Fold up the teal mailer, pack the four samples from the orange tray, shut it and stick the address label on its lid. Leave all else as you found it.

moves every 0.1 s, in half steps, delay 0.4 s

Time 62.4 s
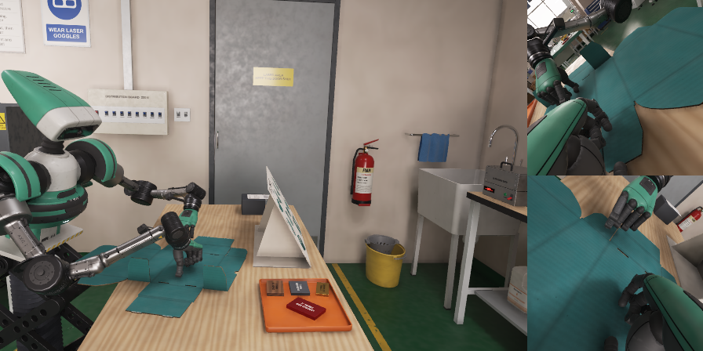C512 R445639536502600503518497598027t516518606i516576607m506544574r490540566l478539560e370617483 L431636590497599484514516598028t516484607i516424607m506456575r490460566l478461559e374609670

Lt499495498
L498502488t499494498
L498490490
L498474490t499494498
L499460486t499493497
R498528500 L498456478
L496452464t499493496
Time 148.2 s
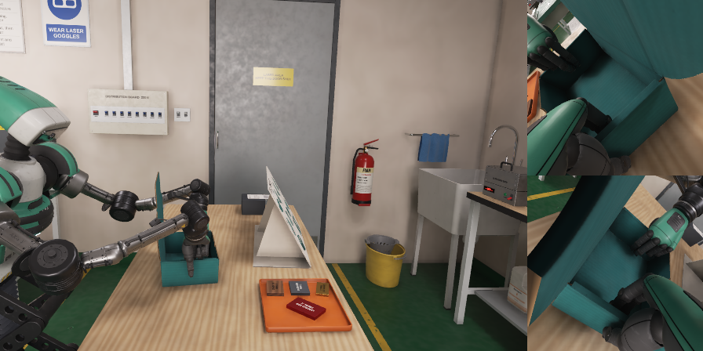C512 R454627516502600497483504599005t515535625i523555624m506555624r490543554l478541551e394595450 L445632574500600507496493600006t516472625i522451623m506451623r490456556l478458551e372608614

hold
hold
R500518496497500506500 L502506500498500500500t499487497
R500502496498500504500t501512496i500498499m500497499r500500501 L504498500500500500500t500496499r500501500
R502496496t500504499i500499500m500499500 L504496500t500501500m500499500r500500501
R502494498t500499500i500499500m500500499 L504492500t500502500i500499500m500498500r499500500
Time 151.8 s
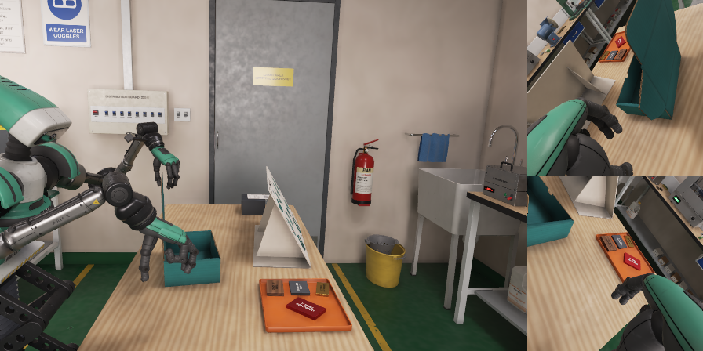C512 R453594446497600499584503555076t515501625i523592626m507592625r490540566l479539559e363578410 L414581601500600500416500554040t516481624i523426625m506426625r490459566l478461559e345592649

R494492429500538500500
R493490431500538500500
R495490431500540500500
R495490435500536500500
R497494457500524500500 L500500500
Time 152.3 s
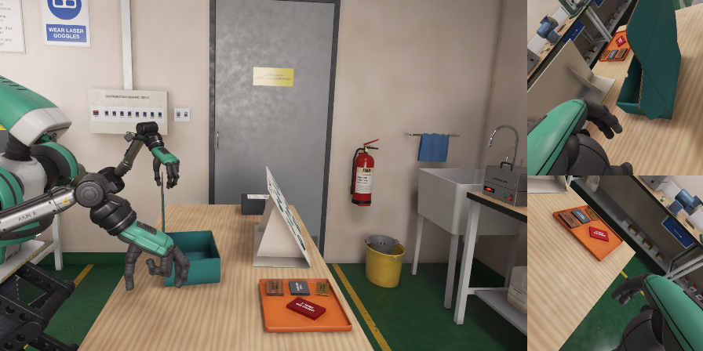C512 R451592428498600501597501524076t515501625i523592626m507592625r490540566l479539559e353572405 L414581601500600500416500554040t516481624i523426625m506426625r490459566l478461559e345591649

R498496482
hold
hold
hold
hold
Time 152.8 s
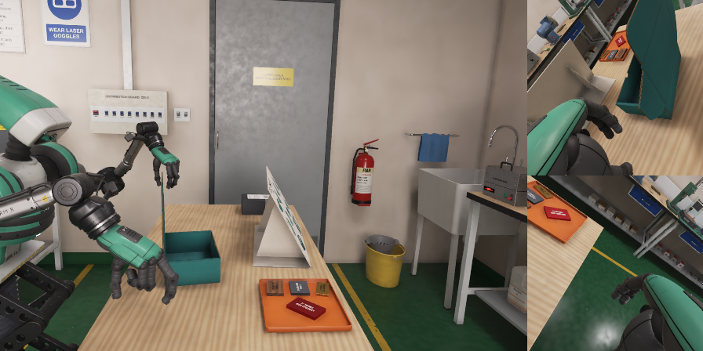C512 R450590414499600502600501496076t515501625i523592626m507592625r490540566l479539559e347567403 L414581601500600500416500554040t516481624i523426625m506426625r490459566l478461559e345592649

hold
R498500500 L500498498
hold
R498498500
hold
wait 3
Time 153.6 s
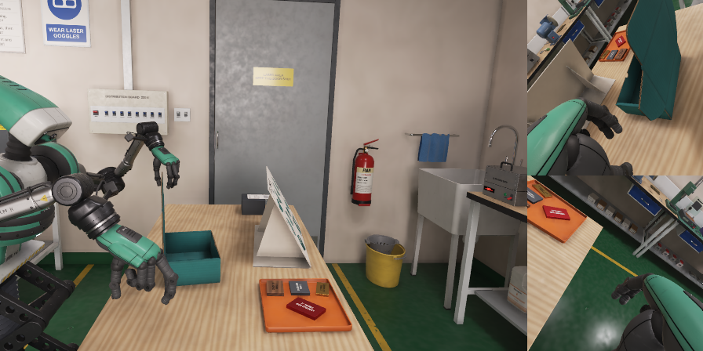C512 R450590414499600502600501496076t515501625i523592626m507592625r490540566l479539559e347567403 L414581601500600500416500554040t516481624i523426625m506426625r490459566l478461559e346591649

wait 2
Re502506502
R498500500e504516500 Le504504498
Re510530503
Re515544506
Re523560511 L498500500
R500498498e530570517
Re539574526
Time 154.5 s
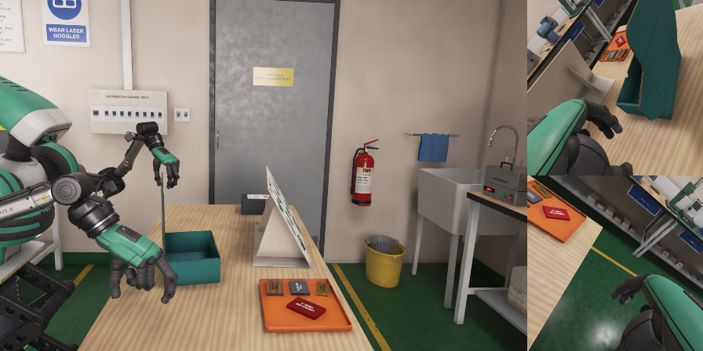C512 R450589414499600502600501496076t515501625i523592626m507592625r490540566l479539559e347568403 L414581601500600500416500554040t516481624i523426625m506426625r490459566l478461559e346592649

Re543572533
Re544566537
Re544558539
Re531538527
hold
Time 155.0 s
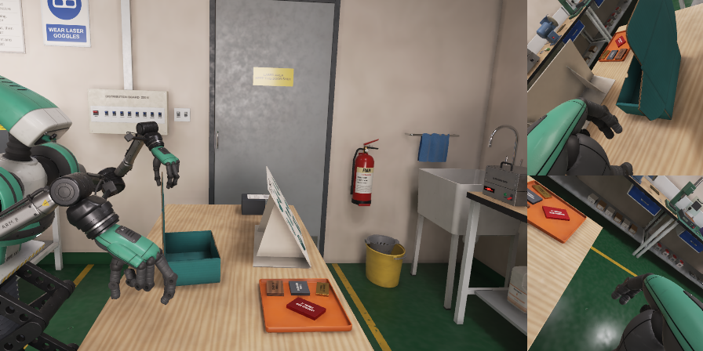C512 R450589414499600502600501496076t515501625i523592626m507592625r490540566l479539559e353583407 L414581601500600500416500554040t516481624i523426625m506426625r490459566l478461559e346592648

hold
hold
hold
hold
B502498504
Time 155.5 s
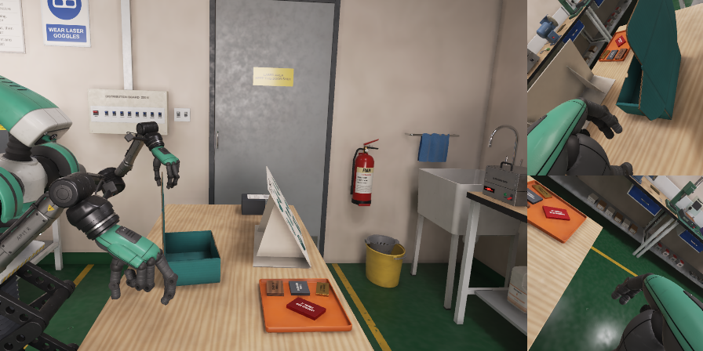C512 R450590414499600502600501496076t515501625i523592626m507592625r490540566l479539559e362594414 L414581601500600500416500554040t516481624i523426625m506426625r490459566l478461559e346592649

B506493515
B512486531
B519480546
B525474558
B529470568
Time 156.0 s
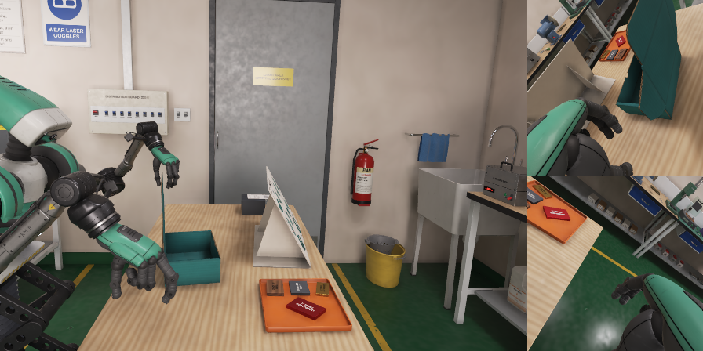C512 R451589415499600502600501497076t515501625i523592626m507592625r490540566l479539559e362594414 L414581602500600500415500553040t516481624i523426625m506426625r490459566l478461559e346592648

B532468575
B534467579
B533467578
B531468574
B528472566
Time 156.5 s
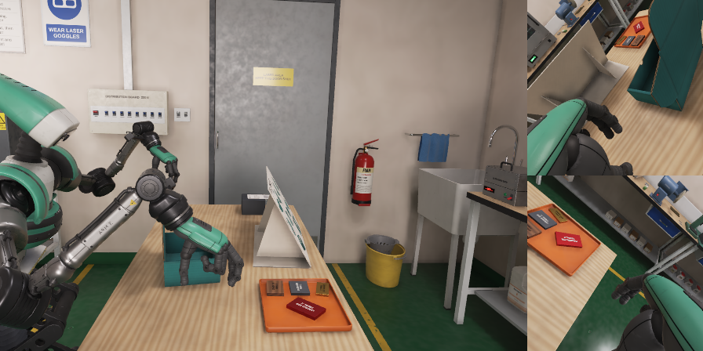C512 R482590433498600502599501516076t515501625i523592626m507592625r490540566l479539559e391594415 L411581610500600500407500536040t516481624i523426625m506426625r490459566l478461559e337592644

R497496501 B524476556
B517482542
B510488526
hold
hold
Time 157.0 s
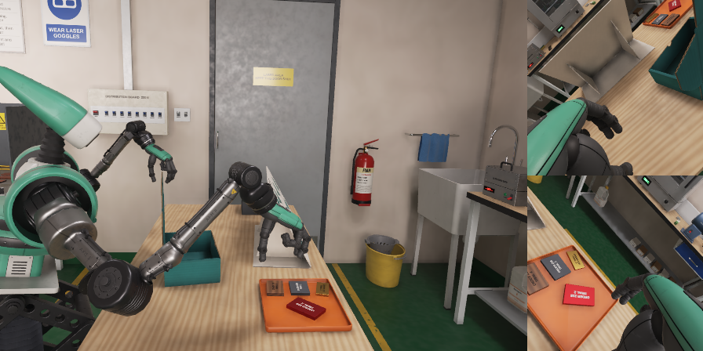C512 R519590467498600501592502540076t515501625i523592626m507592625r490540566l479539559e436594428 L405581621500600500401500512040t516481624i523426625m506426625r490459566l478461559e324592635

hold
hold
hold
hold
hold
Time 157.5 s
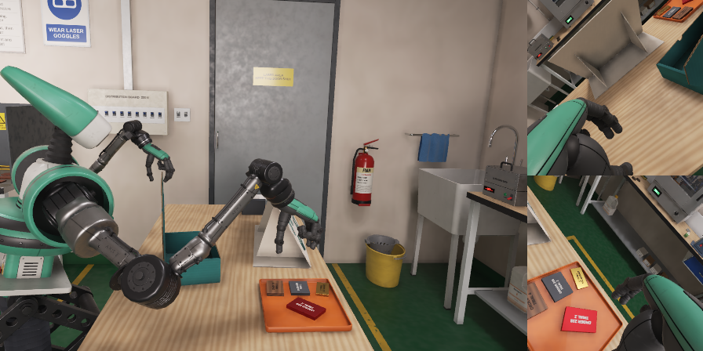C512 R525589478498600501589501546076t515501625i523592626m507592625r490540566l479539559e449594434 L403581623500600500400500505040t516481624i523426625m506426625r490459566l478461559e320592632

hold
hold
hold
R511536508500484500500t500503500i500498500m500498500
R522570518500468497500i500499500
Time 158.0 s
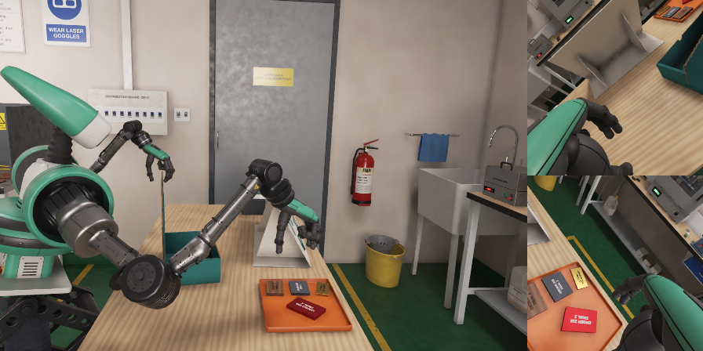C512 R526590478498600501589501546076t515501625i523592626m507592625r490540566l479539559e449594434 L403581623500600500400500506040t516481624i523426625m506426625r490459566l478461559e321592632

R528594522500460497500t500501500
R528594522500460497500t500501500m500498500
R525598520501462498500t500506500i500497500m500496500r500501499l500500499
R522604518500468497500t501500500i500501500m500499500r501500500l500499500
R514612512500480497500t500505500i500498500m500498500r500500499l500500499
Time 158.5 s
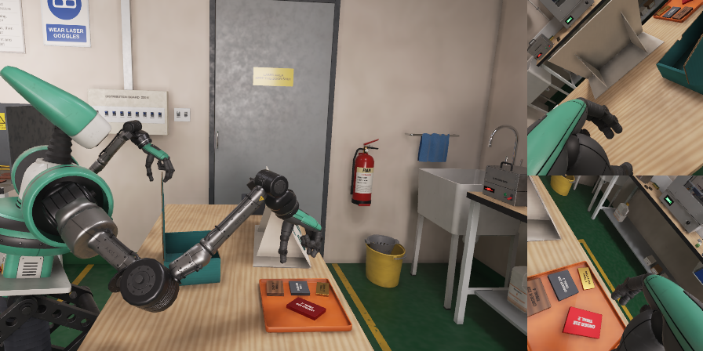C512 R528598480499600500582501557073t515503625i523591626m507591625r490540566l479539559e448596435 L403581623500600500400500506040t516481624i523426625m506426625r490459566l478461559e320592632

R505608506501490498500t500498500i501500500m500502500r500500501l500500501
R500570500i500499500
R500526500
R500500500
hold
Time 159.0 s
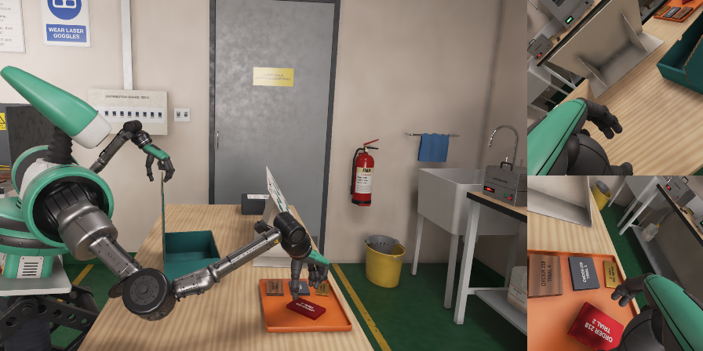C512 R534625484500600500564500577068t515506625i523590626m507588625r490540565l479539559e447604439 L403581623500600500400500506040t516481624i523426625m506426625r490459566l478461559e320592632

hold
R500502500
R500504500
R500506500
R500508500
R498510499
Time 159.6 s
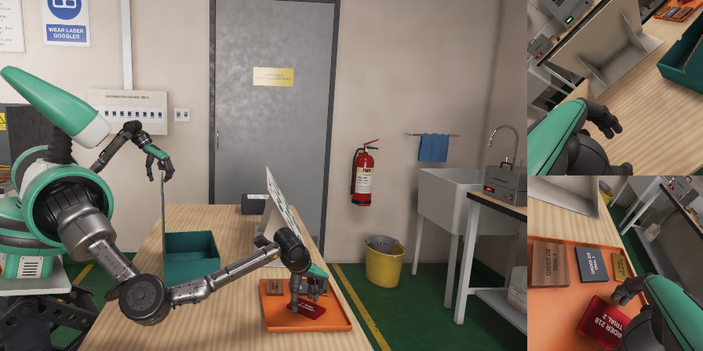C512 R534631484500600500564500577070t515505625i523590626m507590625r490540566l478539560e445607440 L403581623500600500400500506040t516481624i523426625m506426625r490459566l478461559e320592632

R498508499
R500508500
R500508500t500499500
R500500500
hold
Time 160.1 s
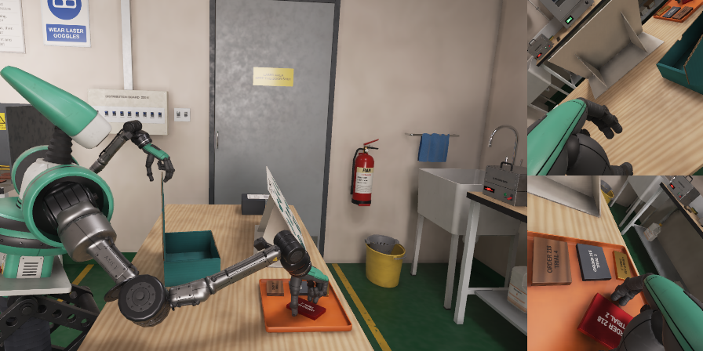C512 R534633484500600500564500577070t515505625i523590626m507590625r490540566l478539560e444608440 L403581623500600500400500506040t516481624i523426625m506426625r490459566l478461559e321592632

hold
hold
hold
hold
Ri500501500
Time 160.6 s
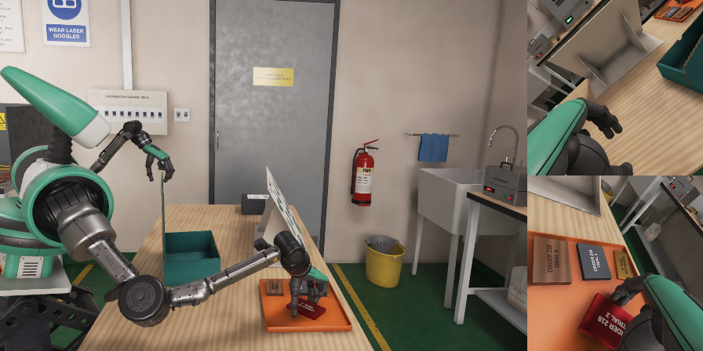C512 R534633484500600500564500577071t515504625i523590626m507590625r490540566l478539560e444608440 L403581623500600500400500506040t516481624i523426625m506426625r490459566l478461559e320592632

R500502500t500504500i500499500m500497500r500500499l501500499
R500506500t500508500i500497500m500496500r500500497l501500497
R500508500
R500500500i500497500r500500497
Rt500505500i500499500r500500497l500500498
Rl500500498
Rm500501500r500500497l500500498
Rt500501500r500501498l500501498
hold
